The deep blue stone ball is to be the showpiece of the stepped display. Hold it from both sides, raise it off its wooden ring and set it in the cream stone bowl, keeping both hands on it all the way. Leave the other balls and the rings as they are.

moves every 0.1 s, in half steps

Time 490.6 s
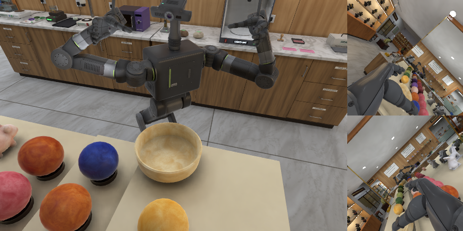C540 R452557421562506422423486438096t515488623i521606624m504606625r487607622l472604602e378602470 L563557432414503449449508586096t515512623i521394624m504394625r487393622l472396602e623630481

R503498498 L503500498
Lt507496501i500497499m500499500
Lt537474501i501491496m500491499r500496499
Lt557443487i503475486m500478495r499487495l497496497
Lt549419466i505470479m500462483r497472485l494491493
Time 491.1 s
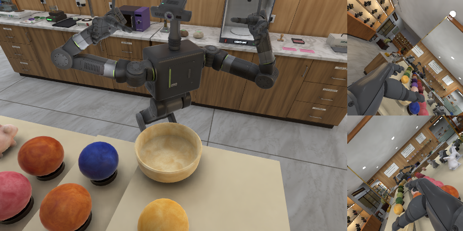C540 R452557421562506422423486438096t515488623i521606624m504606625r487607622l472604602e378602470 L563557432414503449449508586088t554487623i522384620m504383624r487388620l471395602e623630481

Lt509414454i504473478m500465480r496470480l490484486
Lt485441465i503485485m500479484l491484485
Lt479471484m501492492r498491491l494490489
Lt488491496m501497497r499496495
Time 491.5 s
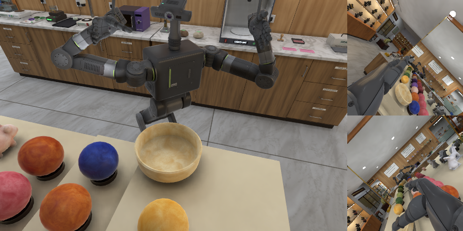C540 R452557421562506422423486438096t515488623i521606624m504606625r487607622l472604602e378602470 L563557432414503449449508586031t563401577i526360602m504349606r483358600l461380589e623630481

Lt492496499r499497497l499497496
Rt505503501i501504499m500501500 Lm500497496l499497497
Rt529521502i504516492m500511498r499504499
Rt553554491i508526485m501529491r497517493l495505497 Lt500499498m500501500l499498497
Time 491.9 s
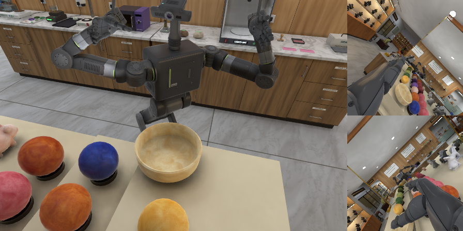C540 R452557421562506422423486438096t525494625i522610623m504610625r487608621l472604602e378602470 L563557432414503449449508586029t555397576i526360601m505346601r482355597l460378586e623630481

Rt548581470i510531477m501538484r494526487l489509493 Ll500498497
Rt525573464i509526476m502533479r492528482l486515487 Ll500500499
Rt501545474m501519483r493523480l487513486
Rt498518488m501509489r496514485l489509489
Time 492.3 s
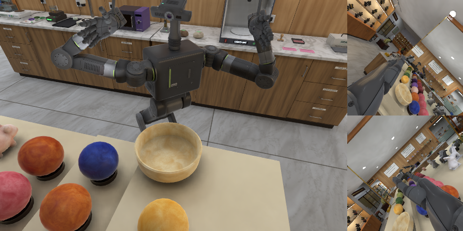C540 R452557421562506422423486438052t574579592i533641600m506651606r479641602l458618591e378602470 L563557432414503449449508586028t556396574i527360601m505347602r482355597l460377585e623630481

Rt495509495i501505493
Ri501504495l496504494 Lt500500501
Rm500503496 Lt499501503
Lt499501503
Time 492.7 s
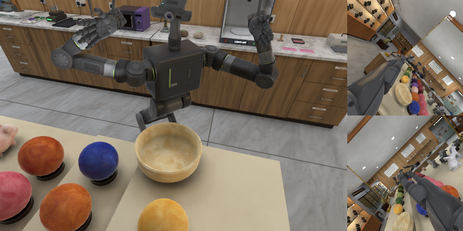C540 R452557421562506422423486438048t569587587i534645594m506655601r477648594l451623583e378602470 L563557432414503449449508586028t556397575i527360601m505347602r482355597l460378585e623630481

Lt499501503
Lt499501502
Lt499501502
Lt499501502
Lt500500501
hold
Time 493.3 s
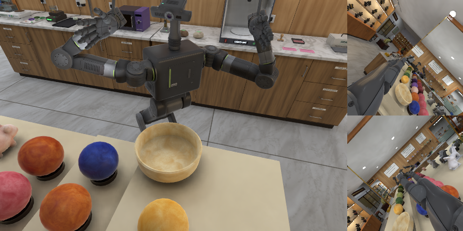C540 R452557421562506422423486438049t569587587i534646593m506656599r477648594l450624582e378602470 L563557432414503449449508586030t554399580i527360601m505347602r482355597l460378585e623630481

hold
Lt499501501
Lt500500501
L505500497t500500499
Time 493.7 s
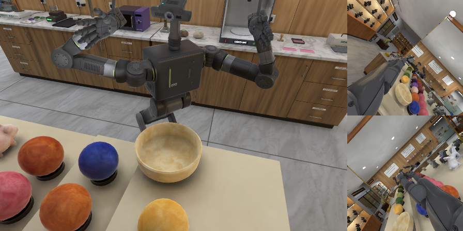C540 R452557421562506422423486438049t569587587i534646593m506656599r477648594l450624582e378602470 L563557432414503449449508586031t554399580i527360601m505347602r482355597l460378585e623630481

Lt500500499
Lt499500501
Lt499499500
L503498498
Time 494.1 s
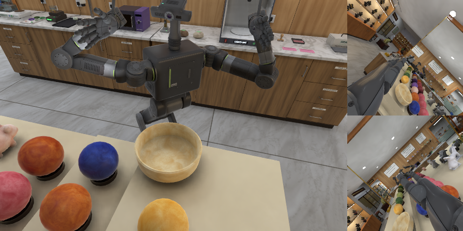C540 R452557421562506422423486438049t569587587i534646593m506656599r477648594l450624582e378602470 L563557432414503449449508586030t554399580i527360601m505347602r482355597l460378585e623630482

Lt499501502
R502500496i499497503m500498502r500497504l501498503 L502500496t499501502
R502500495i499492509m500492509r501491510l502493508 L495504491495502503500
R500502488503498501500i498489511m500490510r501488513l502491510 L484508484489504504500
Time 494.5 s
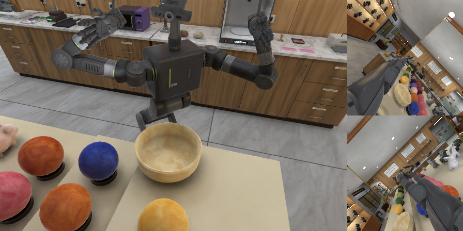C540 R452557421562506422423486438042t569587587i533640600m506648608r478642601l452619588e378602470 L562557431414501449450509586031t553399581i527360601m505347602r482355597l460378585e623631481

R499506478507496501500i498487512m500493506r501487512l502492508 L468514472481508506500
R497508467510496501500i498483513m500494504r502484512l503489509 L453518462474510510500
R495512459511494503500i499492506m500495503r502485510l504487509 L440524456471512514500
R493516456513492502500i499491506m500494503l501495504 L434528457469516515500
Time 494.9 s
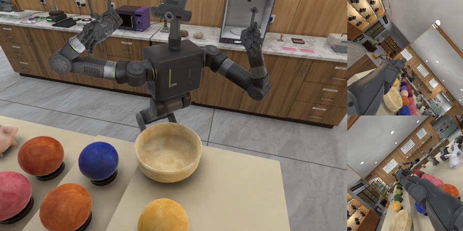C540 R451560414565512425426489434028t569587587i531625613m506635619r480623616l456605599e377604464 L551561424411486457455522587031t553399581i527360601m505347602r482355597l460378585e615644474

R490518455513492502500m500493503l501495503 L431530456470520517500
R491520452515492503500i500499500m500509492r500501499l500500499 L430532457473522518500t500500499e432582481
R491524448516492505500t499501500i500499500m500507493r500499500l500499500 L429534460476524518500e458558499
R492526445518490504500t497502499i499497502m500499500r500496502l501497501e509536435 L427538461478526517500t501499499e482534508
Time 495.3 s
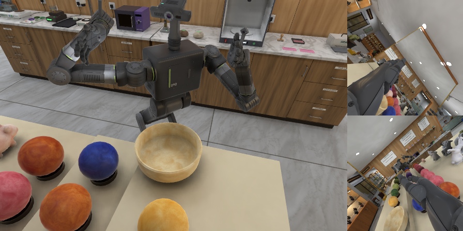C540 R448565404570522432431495428027t569588587i531621615m506639615r480620617l456604600e378610451 L536567416408469477466534588031t553399581i527360601m505347602r482355597l460378585e602659470

R493530444518490504500i499495503m500492505r501495503l501496503e504536463 L427540461482528517500t502499498e482522501
R491532440521490504500m500494504r501495502l501496502e501532493 L426542464487530517500t501499499e476514491
R487536441521488504500t502498501i500501499m500494503r500502499l500501500e496528509 L423542466491534517500t499501501
R486538439523488503500l500501499 L422544468493534516500t499501502
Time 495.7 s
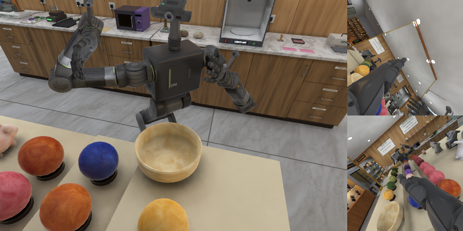C540 R446573392575533442438505422020t567589586i530618616m506629621r481618618l457601602e378617446 L519575410409458501483539590031t554399580i527360601m505347602r482355597l460378585e598662469

R486540439523488503500m500497502 L423544470497534515500
R488542438523488503500 L429544472503534514500t500499499
R488542438521488504500 L431544472507536512500t500500499
R490542439521488504500 L435544475509534511500
